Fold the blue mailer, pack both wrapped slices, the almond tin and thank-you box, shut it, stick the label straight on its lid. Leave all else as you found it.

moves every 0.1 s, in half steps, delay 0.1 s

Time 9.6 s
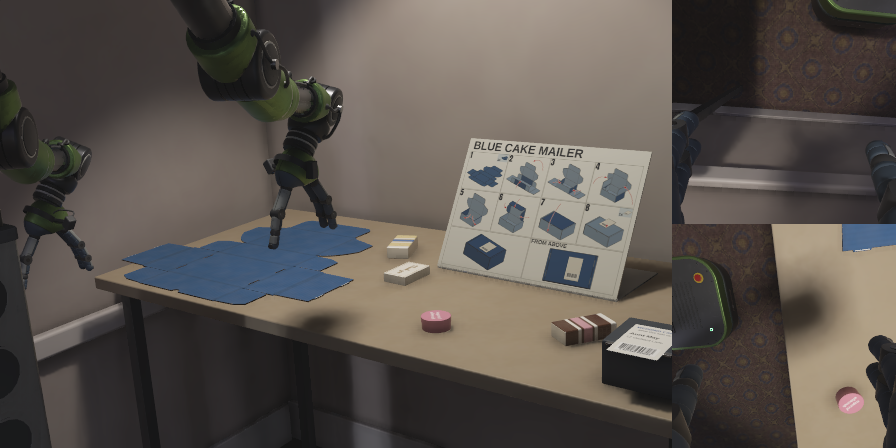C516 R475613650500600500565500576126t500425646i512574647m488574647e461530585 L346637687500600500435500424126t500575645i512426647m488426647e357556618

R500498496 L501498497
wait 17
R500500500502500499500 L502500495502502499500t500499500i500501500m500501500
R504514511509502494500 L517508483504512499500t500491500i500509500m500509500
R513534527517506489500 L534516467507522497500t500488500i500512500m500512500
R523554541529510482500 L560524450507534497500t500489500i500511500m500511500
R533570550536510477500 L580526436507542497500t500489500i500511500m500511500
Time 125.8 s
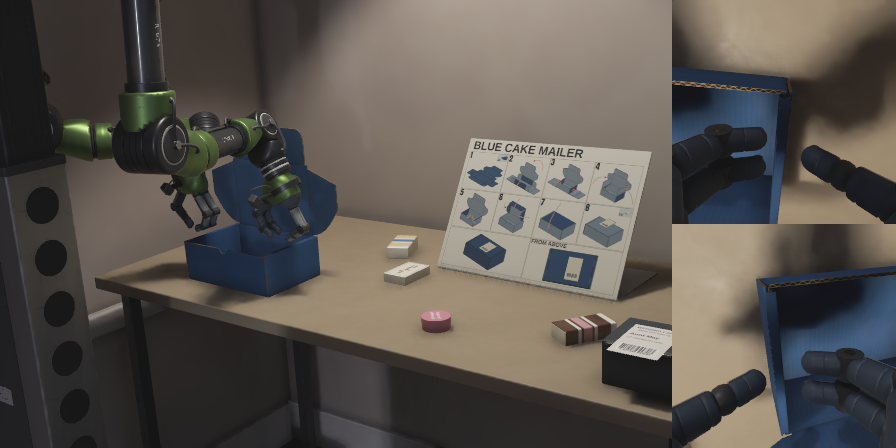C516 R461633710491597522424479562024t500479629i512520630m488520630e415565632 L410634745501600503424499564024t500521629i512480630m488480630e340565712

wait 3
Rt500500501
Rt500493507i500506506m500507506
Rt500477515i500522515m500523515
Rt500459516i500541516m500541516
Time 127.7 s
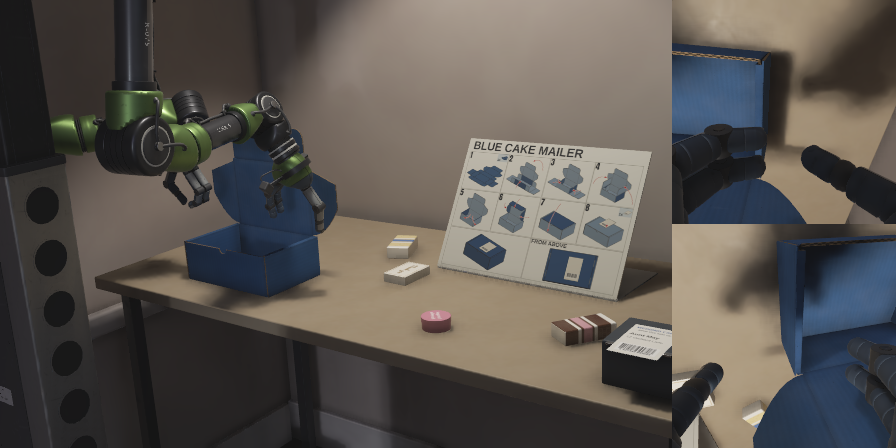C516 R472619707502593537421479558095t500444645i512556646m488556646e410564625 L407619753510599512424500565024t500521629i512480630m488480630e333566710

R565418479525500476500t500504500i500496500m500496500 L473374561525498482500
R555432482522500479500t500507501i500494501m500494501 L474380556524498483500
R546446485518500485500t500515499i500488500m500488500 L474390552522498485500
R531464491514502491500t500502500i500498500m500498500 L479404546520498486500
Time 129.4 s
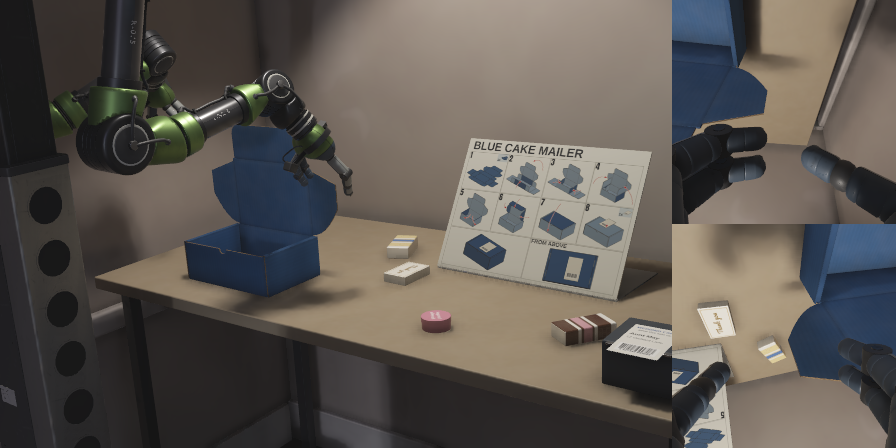C516 R488603703516583553419481555086t500448646i512550647m488551646e406562622 L402584771528589536423499564024t500521629i512480630m488480630e330565705

B515459498
B511471499
R491496503499498498500 B505488500
R479490506
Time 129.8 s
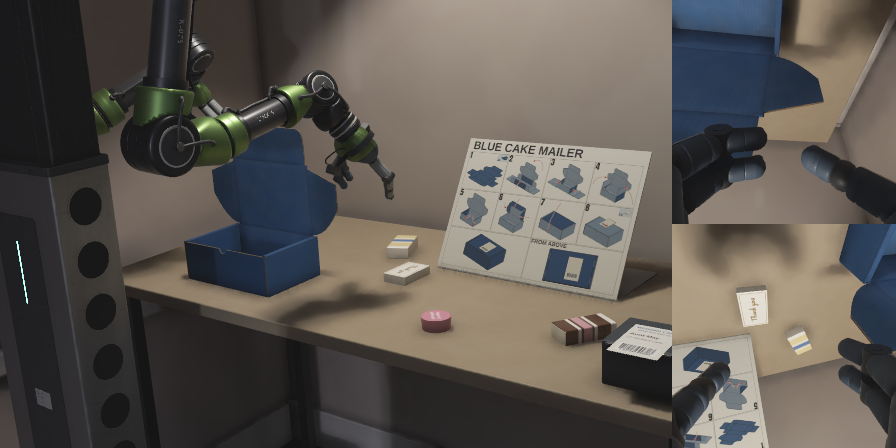C516 R509605695515583553419479555086t500448646i512550647m488551646e422562616 L424584764527589536423497564024t500521629i512480630m488480630e347565700

hold
hold
hold
hold
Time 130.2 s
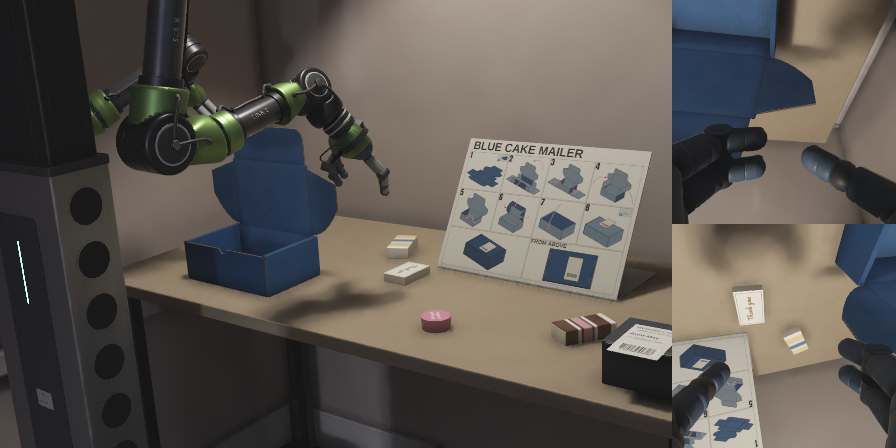C516 R504603697516583553418481555086t500448646i512550647m488551646e422562616 L419584766528589536423499564024t500521629i512480630m488480630e346565700

hold
hold
hold
hold
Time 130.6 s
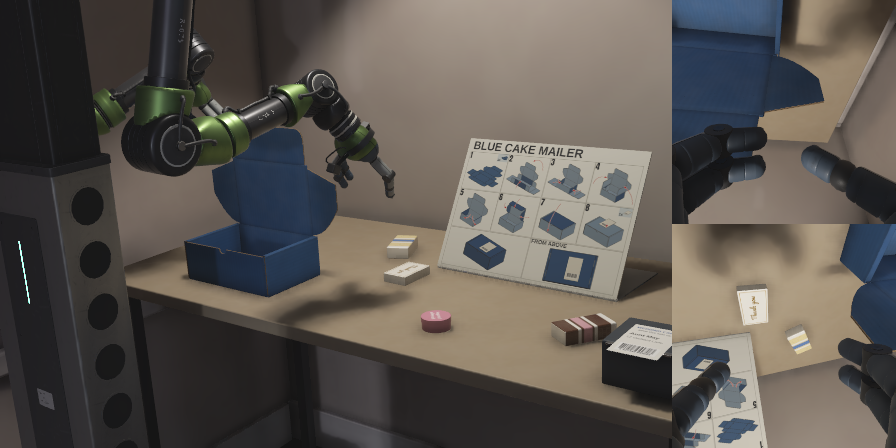C516 R508604696515583553419480555086t500448646i512550647m488551646e422562616 L423584765527589536423498564024t500521629i512480630m488480630e347565700

hold
hold
hold
hold
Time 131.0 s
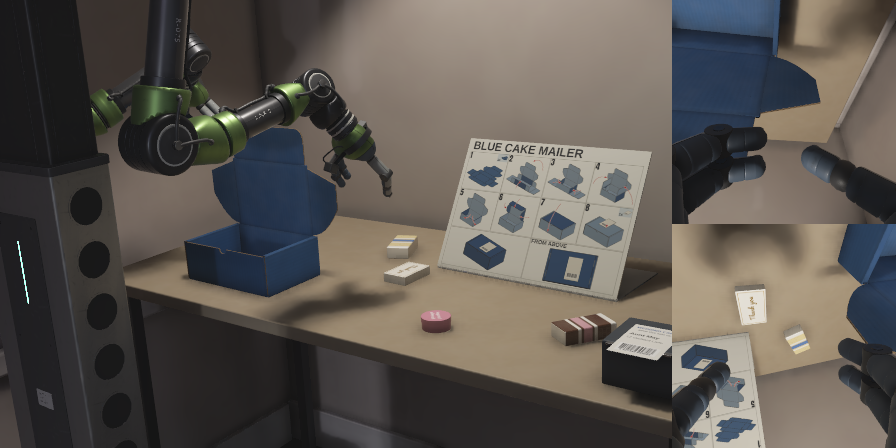C516 R506603696516583553419481555086t500448646i512550647m488551646e422562616 L421584765528589536423498564024t500521629i512480630m488480630e347565700

R499504498 L499502498
R497512499e500512500 L497512499e500512500
R497524499e500528500 L497526499e500528500
R497540499e500544500 L497542499e500544500
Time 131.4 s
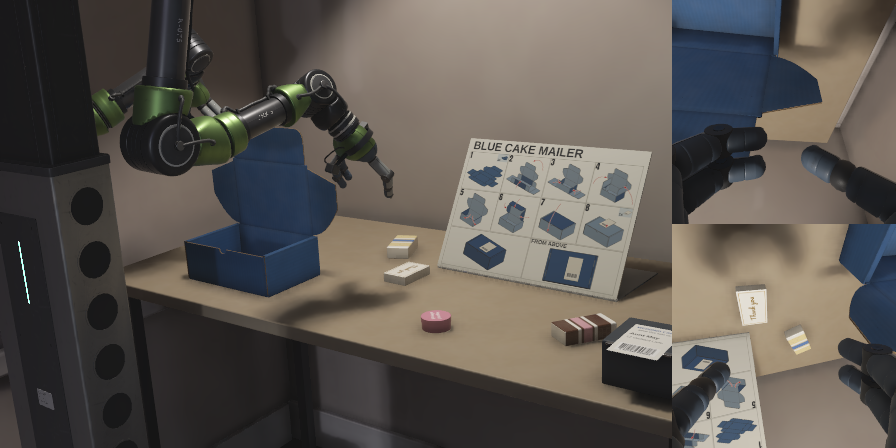C516 R507604696516583553419481555086t500448646i512550647m488551646e422562616 L422584765528589536423498564024t500521629i512480630m488480630e346565700

R499554498e500552500 L499556498e500552500
R499566498e500556500 L499564498e497556499
R499568498e500558500 L499566498e495558498
R499564498e500558500 L497562499e497558499
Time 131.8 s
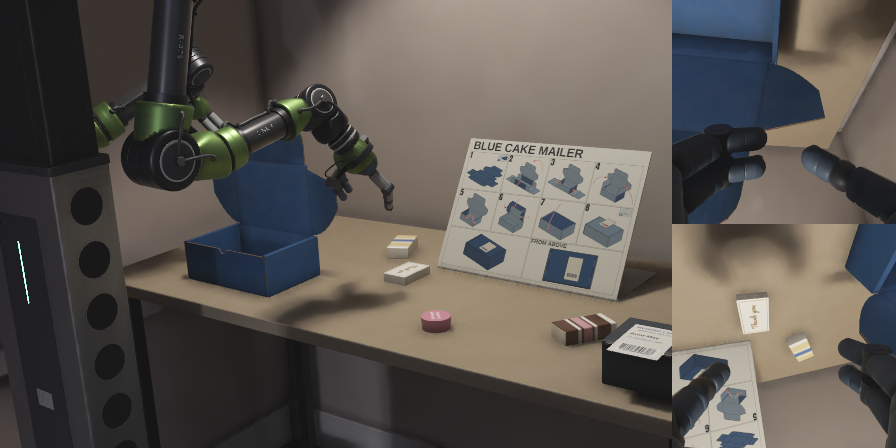C516 R507612696516583553419481555086t500448646i512550647m488551646e422569616 L422592765528589536423498564024t500521629i512480630m488480630e346573700

R497558499e500558500 L497560499e500558500
R497556499e500558500 L497558499e500558500
R497556499e500558500 L497558499e500558500
R500556500e500558500 L499556498e500558500
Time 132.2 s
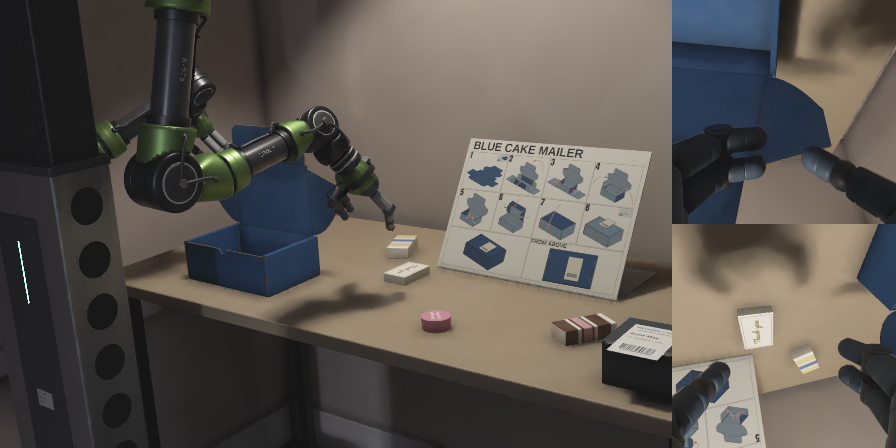C516 R507622696516583553419481555086t500448646i512550647m488551646e422579616 L421602765528589536423498564024t500521629i512480630m488480630e346582700

R500556500e500558500 L499556498e500558500
R500554500e500558500 L499554498e500558500
R499556498e500558500 L499556498e500558500
R497554499e500558500 L497554499e500558500
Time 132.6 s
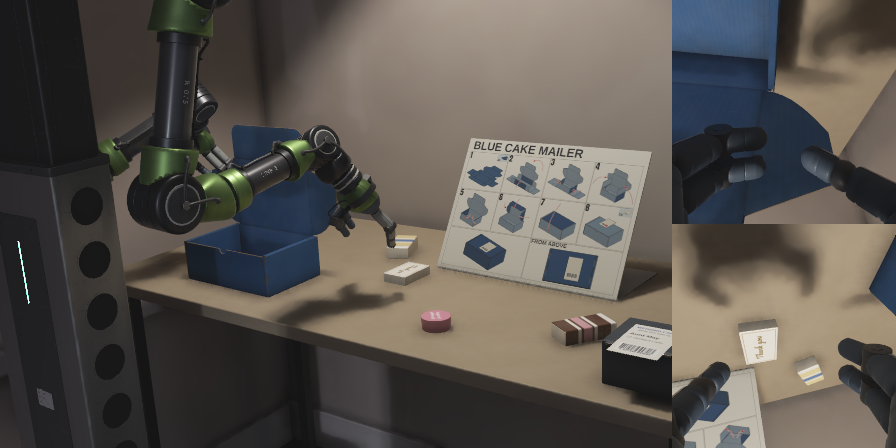C516 R507631696516583553419481555086t500448646i512550647m488551646e422588616 L421611765528589536423498564024t500521629i512480630m488480630e346591700

R497556499e500558500 L497556499e500558500
R497556499e500558500 L498556501e500558500
R499550498e500558500 L500550500e503558501
R499538498e501552502 L500538500e505552502
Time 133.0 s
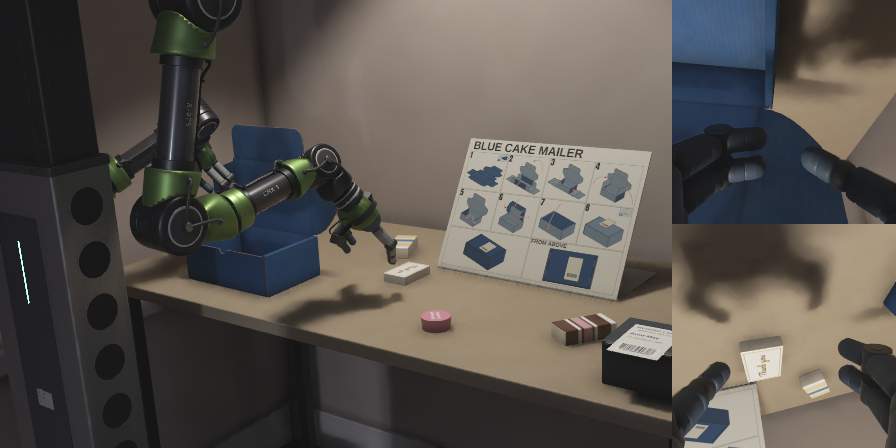C516 R507640696516583553419481555086t500448646i512550647m488551646e422597616 L421620765528589536423498564024t500521629i512480630m488480630e346600700

hold
hold
hold
hold
